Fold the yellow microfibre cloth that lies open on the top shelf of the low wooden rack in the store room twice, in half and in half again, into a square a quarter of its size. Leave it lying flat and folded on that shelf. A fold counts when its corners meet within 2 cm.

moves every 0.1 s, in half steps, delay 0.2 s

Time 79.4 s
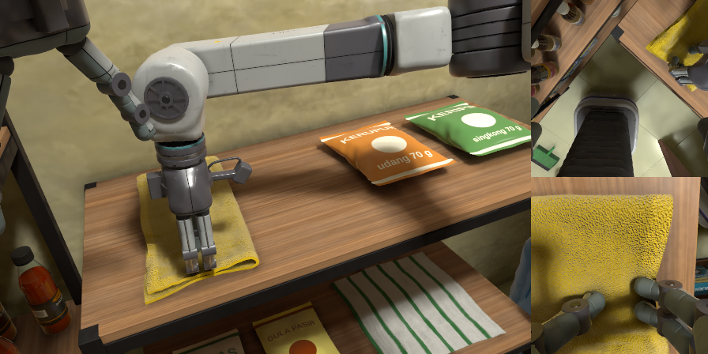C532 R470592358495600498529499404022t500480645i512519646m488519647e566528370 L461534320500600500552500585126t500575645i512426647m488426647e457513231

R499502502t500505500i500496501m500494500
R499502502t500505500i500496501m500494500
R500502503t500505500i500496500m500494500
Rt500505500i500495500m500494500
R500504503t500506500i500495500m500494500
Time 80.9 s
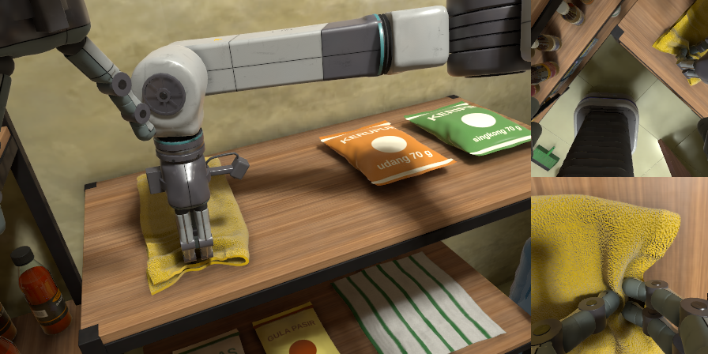C532 R469592360495600498529499404001t500491646i512510646m488509648e566527369 L461534320500600500552500585126t500575645i512426647m488426647e457513231

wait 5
R502488501502500501500
R500472503
R498444511502500501500
R493418520503500503500
R490408536506500502500
R486418546509500502500
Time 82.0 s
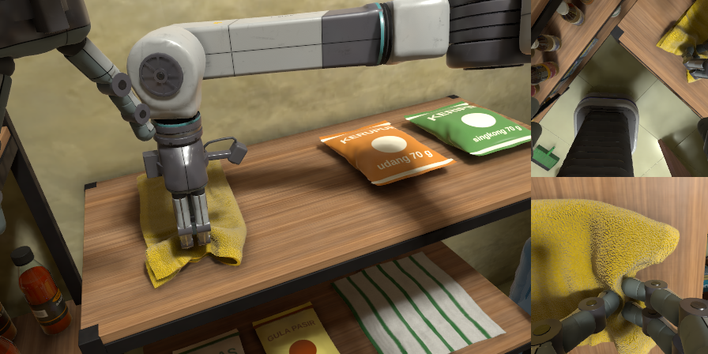C532 R468582364494600499529501404001t500491646i512510646m488508648e566524371 L461534320500600500552500585126t500575645i512426647m488426647e457513231

R482432561511500502500
R478444571511500502500
R476462580511502502500t500524487m500479490
R475480581513500503500
R475504584513500506500
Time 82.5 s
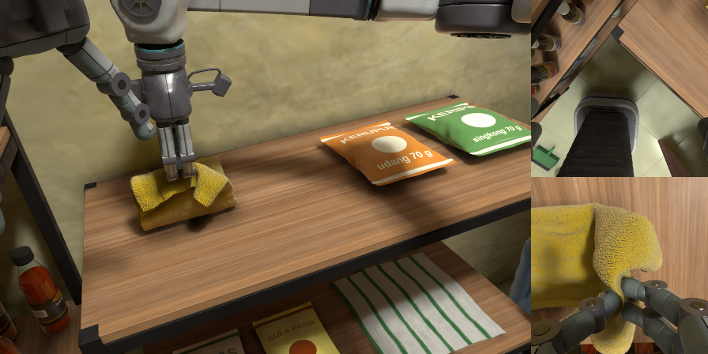C532 R463566381492599507529509405001t500491646i512509646m488508648e562515371 L461534320500600500552500585126t500575645i512426647m488426647e457513231

R475524581512500508500
R478546571509500508500
R482558558509500508500
R488566542
R493562526505500504500
